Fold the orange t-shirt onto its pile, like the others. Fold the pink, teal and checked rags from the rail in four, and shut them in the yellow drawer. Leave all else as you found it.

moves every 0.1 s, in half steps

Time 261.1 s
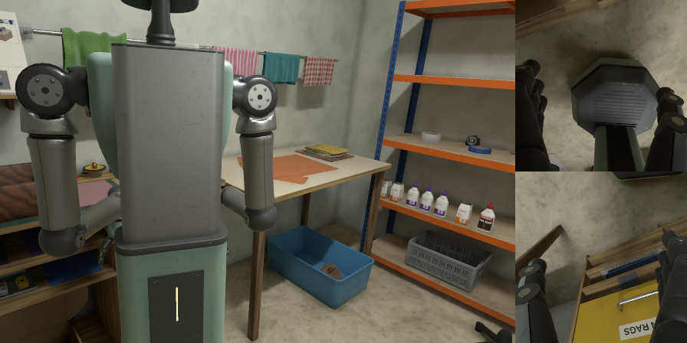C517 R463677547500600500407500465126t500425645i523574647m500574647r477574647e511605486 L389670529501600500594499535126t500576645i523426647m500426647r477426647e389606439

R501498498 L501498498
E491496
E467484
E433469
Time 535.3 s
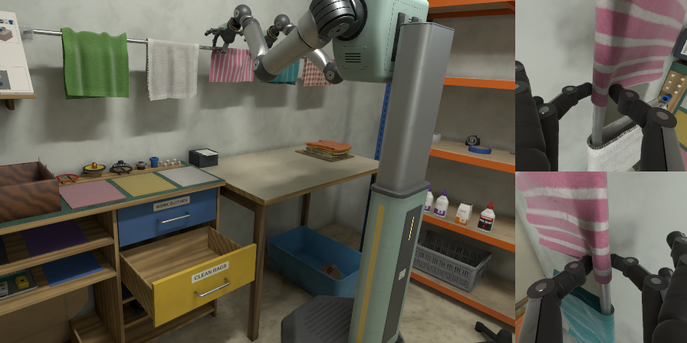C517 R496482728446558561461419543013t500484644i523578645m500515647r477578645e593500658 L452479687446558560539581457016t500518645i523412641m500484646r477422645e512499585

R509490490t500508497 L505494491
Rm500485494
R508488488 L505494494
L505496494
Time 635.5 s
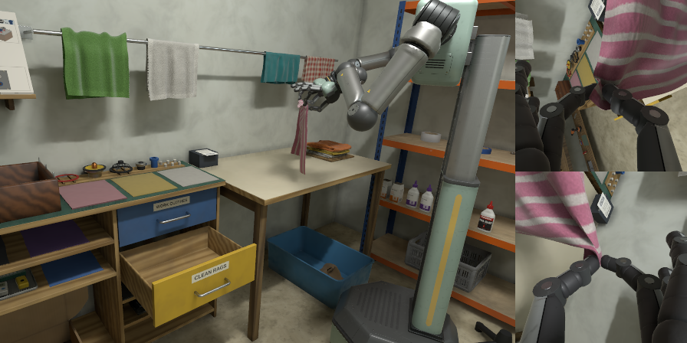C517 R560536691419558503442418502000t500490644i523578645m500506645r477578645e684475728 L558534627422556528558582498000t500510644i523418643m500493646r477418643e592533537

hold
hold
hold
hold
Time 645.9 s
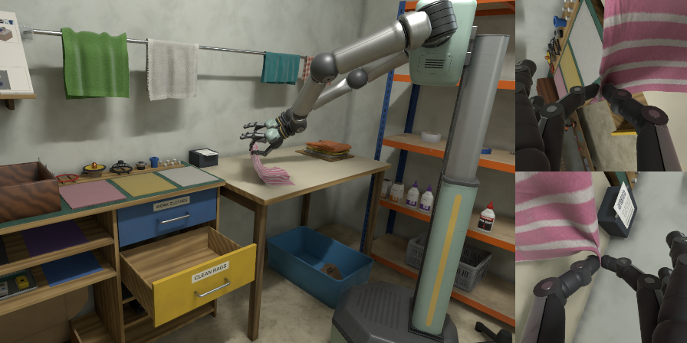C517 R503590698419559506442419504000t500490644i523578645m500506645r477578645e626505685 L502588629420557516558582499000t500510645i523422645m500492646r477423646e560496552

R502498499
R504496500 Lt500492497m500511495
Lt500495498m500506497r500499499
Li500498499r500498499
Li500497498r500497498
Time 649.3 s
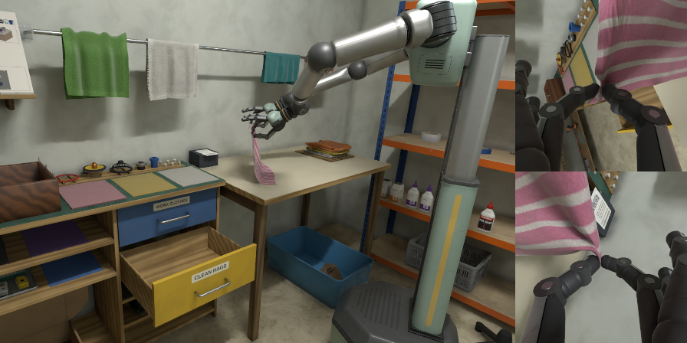C517 R500571698419558504442419503000t500490644i523578645m500506645r477578645e629495697 L504570630420558519559581500000t500510645i523418643m500492646r477418643e556488544

R502532499e492536493 L502532499e500534504
R504544498e493546490 L502544499e502544504
R504552498e491550484 L502552499e503546505
R502544499e492544486 L502544499e503542505
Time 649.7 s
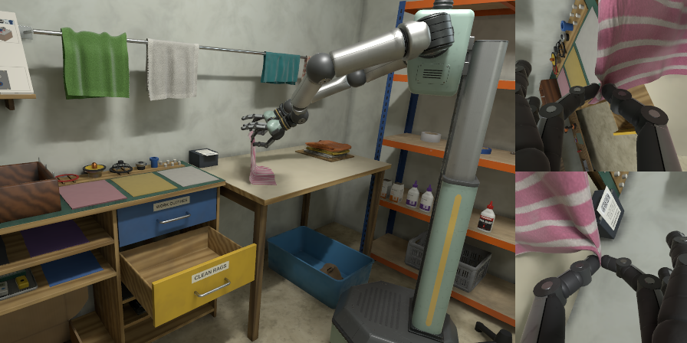C517 R501581698419558504442419503000t500490644i523578645m500506645r477578645e628504696 L504580630420558519559581500000t500510645i523418643m500492646r477418644e556497544

R502534499e494542492 L504536498e499540503
R503528497e494540496 L504532498e498538501
R504520498e496532500 L502522499e497532499
Le498516501
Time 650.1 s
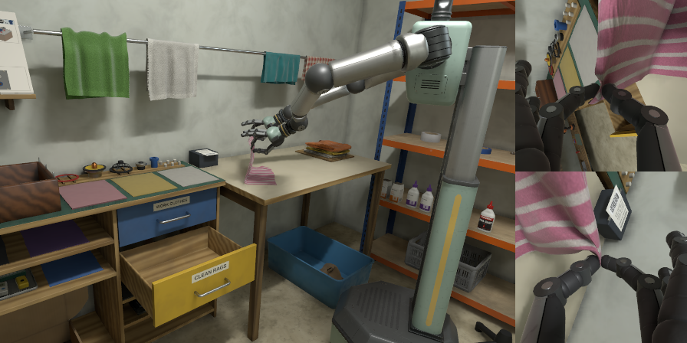C517 R500587698419558504442419503000t500490644i523578645m500506645r477578645e629512697 L504586630420558519559581500000t500510645i523418643m500492646r477418644e556505544

hold
hold
hold
hold
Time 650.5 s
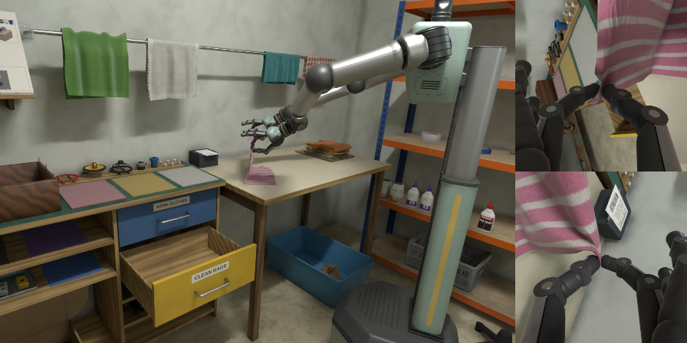C517 R500587698419558504442419503000t500490644i523578645m500506645r477578645e629512697 L504586630420558519559581500000t500510645i523418643m500492646r477418644e556505544

R493506503 L498504505
R484514509 L494510511
R478520514500498500500 L492516517498498501500
R478524514 L492522517496496502500
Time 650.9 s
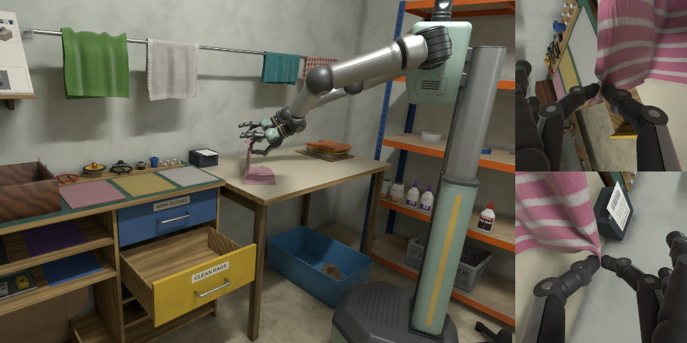C517 R496591701419558503442419502000t500490644i523578645m500506645r477578645e624513691 L502589633420557517558581500000t500510645i523418643m500492646r477418644e556507547

R487526510 L497524512
R498526505 L501524506498498501500
R509524500 L507524501
R519524498 L513524499
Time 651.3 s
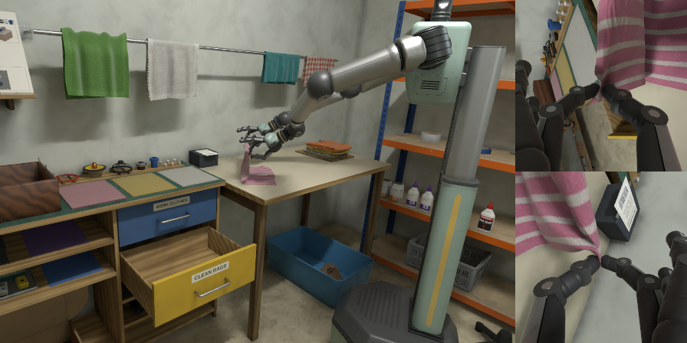C517 R495597703419558502442419502000t500490644i523578645m500506645r477578645e617517676 L503595635420557515558581500000t500510645i523418643m500492646r477418644e559510552

R526524499e502518479 L520526500
R529524500e513516505 L525530502
R534528502e520514524 L528532503
R537528503e523514527 L532532503
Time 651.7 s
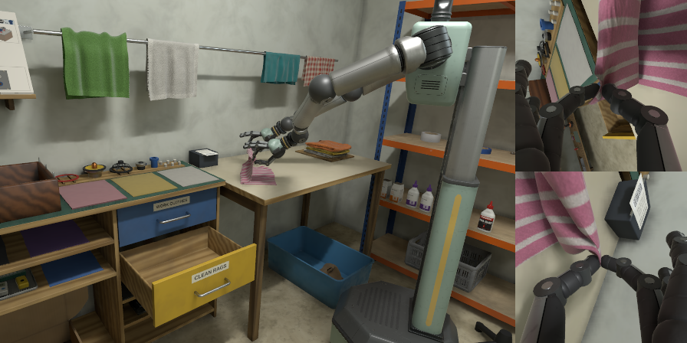C517 R499603703419558503442419502000t500490644i523578645m500506645r477578645e619520676 L507601635420557515558581500000t500510645i523418643m500492646r477418644e561514554

R537526503 L531530501
R535526499 L530530499
R532526498 L530532499
R531526501 L529530502500498500500
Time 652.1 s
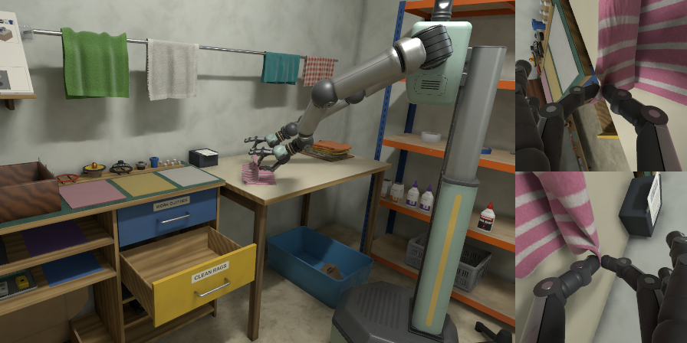C517 R506611704419558503442419502000t500490644i523578645m500506645r477578645e624523681 L514609636420557515558581500000t500510645i523418643m500492646r477418644e564518557

R530524499 L529528500498496501500
R530526499 L527526501
R531526501 L529528502498498501500e520518524
R530522499 L529526500498498501500e520516524
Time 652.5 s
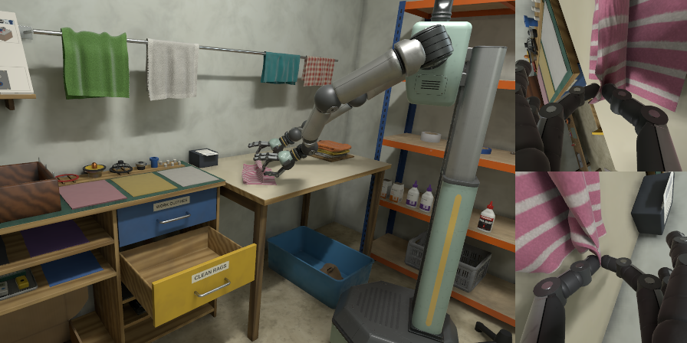C517 R511616704419558503442419502000t500490644i523578645m500506645r477578645e627527681 L519614636419557513558582500000t500510645i523418643m500492646r477418644e568522561

R529520500 L527524501497498499500
R526518499 L524522500497496499500
R524516500 L522518499
R520510500 L517512499
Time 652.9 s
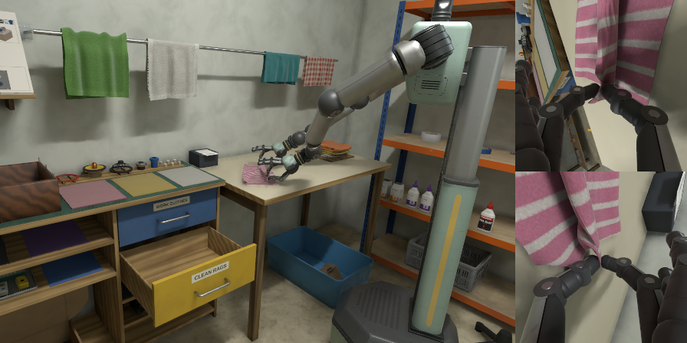C517 R516621704419558503442419502000t500490644i523578645m500506645r477578645e630529682 L524620637419558510558581500000t500510645i523418643m500492646r477418644e572526563

R513502499 L511506499
hold
R504496498
L501498497
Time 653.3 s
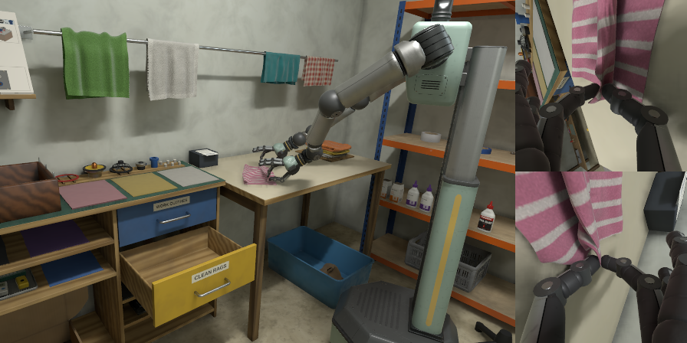C517 R517623705419558503442419502000t500490644i523578645m500506645r477578645e630530682 L525621637419558510558581500000t500510645i523418643m500492646r477418644e572527564

hold
hold
hold
R505494497 L501498497
R505492497 L498498496
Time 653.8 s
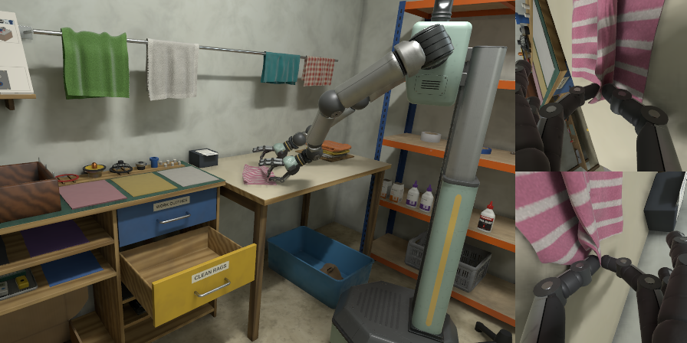C517 R517622705419558503442419502000t500490644i523578645m500506645r477578645e631530682 L525621637419558510558581500000t500510645i523418643m500492646r477418644e572527564

hold
hold
hold
R510496498501500502500 L508500498499500503500
